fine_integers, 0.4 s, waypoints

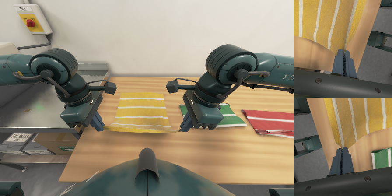R 289 -122 990, -5 16 -99, 100 0 -5, 1. L 296 158 979, -7 -14 -99, -100 0 7, 2. Base. Head 0 43. Camera 112 0 1282, 73 0 -68, 0 -100 0
28863,-12198,98969,-21269,-21098,-1146,142,29603,15787,97944,21185,-21167,704,234,0,0,0,14,7520

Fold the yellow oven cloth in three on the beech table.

25014,-12165,93005,-20518,-20027,807,85,25792,15861,92171,20363,-20093,-1219,91,1,-11,0,19,7519
